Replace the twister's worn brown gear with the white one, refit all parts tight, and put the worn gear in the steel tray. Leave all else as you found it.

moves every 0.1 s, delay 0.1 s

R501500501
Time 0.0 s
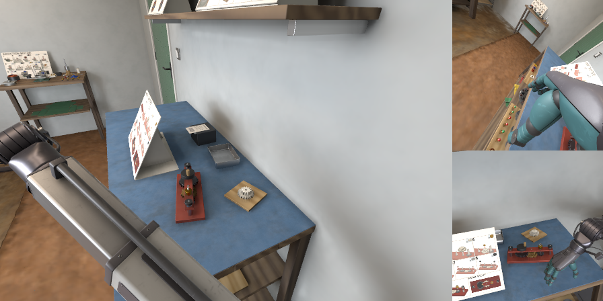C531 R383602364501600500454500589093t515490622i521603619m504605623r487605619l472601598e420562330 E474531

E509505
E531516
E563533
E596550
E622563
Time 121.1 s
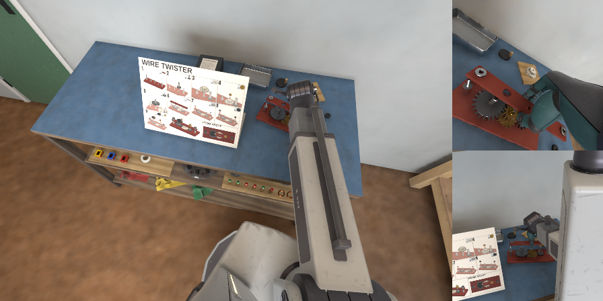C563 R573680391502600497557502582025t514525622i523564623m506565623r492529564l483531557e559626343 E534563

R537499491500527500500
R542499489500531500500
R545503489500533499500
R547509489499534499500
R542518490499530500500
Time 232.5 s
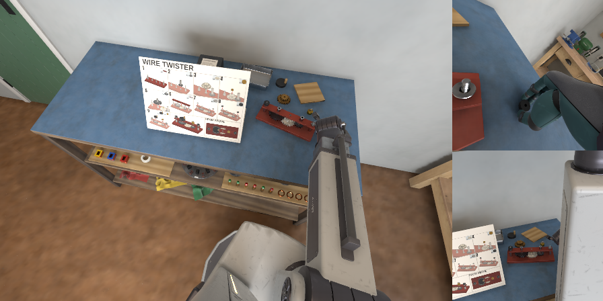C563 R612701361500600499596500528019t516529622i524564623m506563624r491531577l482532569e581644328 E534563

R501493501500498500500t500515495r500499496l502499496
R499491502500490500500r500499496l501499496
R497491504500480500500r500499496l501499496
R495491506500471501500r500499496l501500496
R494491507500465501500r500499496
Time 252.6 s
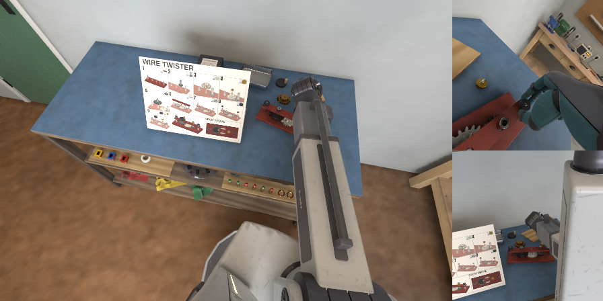C563 R593685379499600500599501483018t514530622i524564623m506563622r492528565l484531556e564631352 E534563

R501500501499559500500t500501500i500499500m500501500r500500499
R502499501498547500500t500499500i500501500r500500501
R502499501498524500500i500501500m500501500r499500500
R501500500499496501500m500501500r500500499
R501500499500467501500t501499500i500502500r500500499
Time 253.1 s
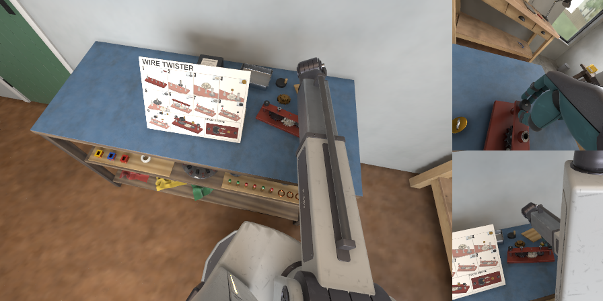C563 R593685379500600500562500421022t514529622i524565623m506566622r492528566l484531557e571631375 E534563

R501500500500449500500t501497500i500504500m500503500
R501499499500442500500t500496500
R501500499500441500500t500498500
R501500499501441500500t500499500i500501500m500501500r500500503l499500506
R501499500501440500500i500501500m500502500r500500505l499500505
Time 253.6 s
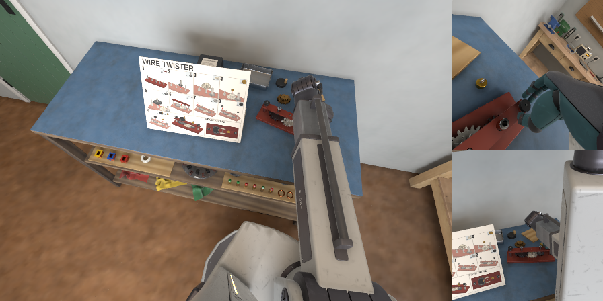C563 R593686379499600498600501506029t515525622i524569623m506568622r492528566l484530557e564631353 E534563

R501499500502441500500r499502508l499501509
R501500500502443500500l500501505
R501499499502447500500r500501503
R502499500502450501500r500501503l500501502
R502499500501450501500r500501503l500501502
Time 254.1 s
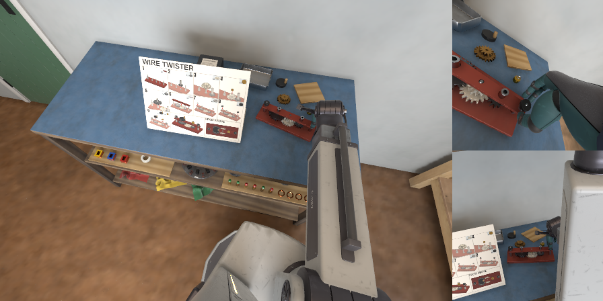C563 R592686379501600498544502590030t515525622i524570623m506570622r492530575l482531565e576630331 E534563

R503500500501451501500l500501505
R502500501501449501500
R502499501501445502500
R502499501501441502500
R502499501501441502500
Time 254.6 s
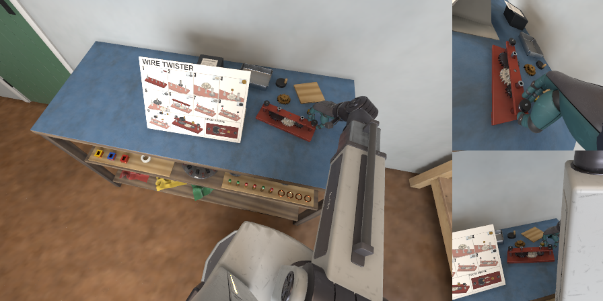C563 R592686379501600499450502587030t515525622i524570623m506570622r491531578l482532570e597631333 E534563

R501499501500440502500
R502499501499440501500i500501500m501501500
R502499501499441501500t500504500i500497500m501498500
R502499501499441501500t500505500i500496500m500494500
R501499501499457501500m500491500
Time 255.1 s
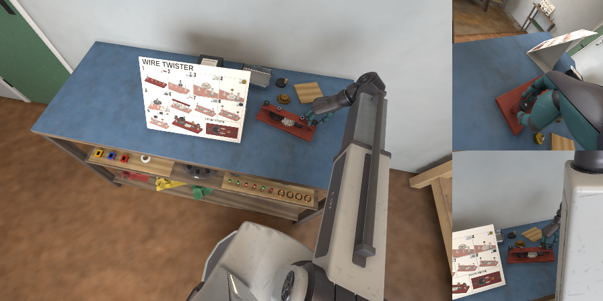C563 R592685379500600501400501493027t515527622i524569623m507570622r491531578l482532570e611631359 E534563

R501499501498480501500t500504500i500496500m500496500
Rt500501500i500496500m500501500
Rt500499500i500496500m500502500
Rt500504499i499499500m500497500
R501500500500515500500t501510497i499497499m500494499r500499496l500500498
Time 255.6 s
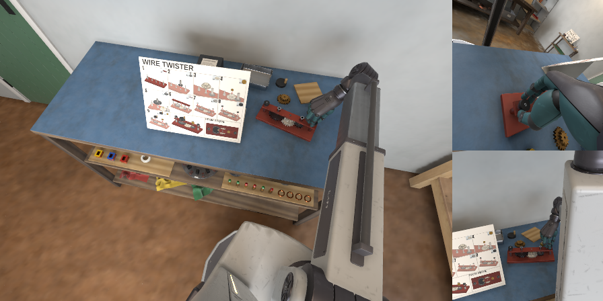C563 R592685379499600500406499465022t515528622i524565623m506566623r491531578l482532570e609632369 E534563

R501501500500539500500l501499496
R501501499500554500500t501507498m500497499r500499496
R501500499500558500500t501508497i499496499m500496498r500499496l502499496
R501500499501559500500t501510497r500499496l501500496
R501500499501559500500t502512496i499495499m499495498r500499496l501500496
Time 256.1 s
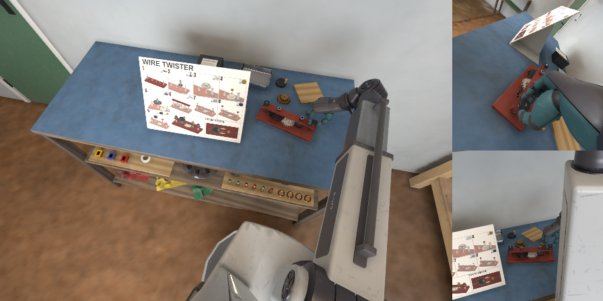C563 R592685379500600499411501545019t515530622i524565623m507564623r492530574l483531564e610631351 E534563

R500500500501559500500t502513496i499494499m499494498r500499496l501500496
R500500500500559499500t503514496m500493498r500499496l501500496
R501500500500557499500r500499496
R501500500501553499500r500499496l500500498
R500500500501550498500t502514495i499493498r500500496l500500498
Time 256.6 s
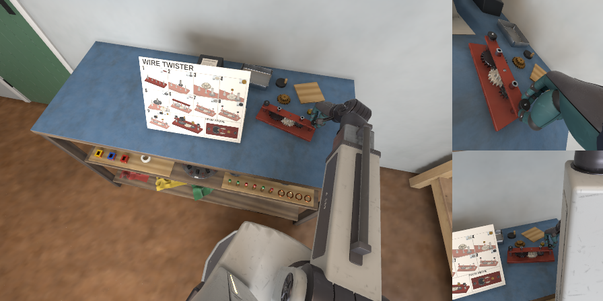C563 R593686379499600498498502600018t515531622i524565623m507563623r492528568l484531558e592630330 E534563

R500500500500549498500
R500500501500549499500
R500500501500552499500m499493497r500501497
R501500501500556499500
R501500501499559498500
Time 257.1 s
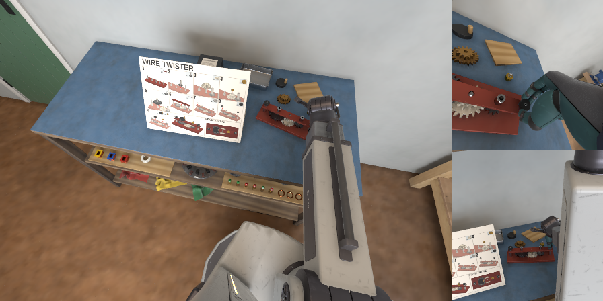C563 R593685379498600499587502550018t514531622i524564623m506563622r492529565l483531556e568630338 E534563

R501500501499559498500
R501500501499559499500
R502500501499559500500t502512496i499495499m500495498
R502500501498558500500t501505499i500498500m500498500r500500499
R501499501498557500500t501500500i500501500m500501500r500500501
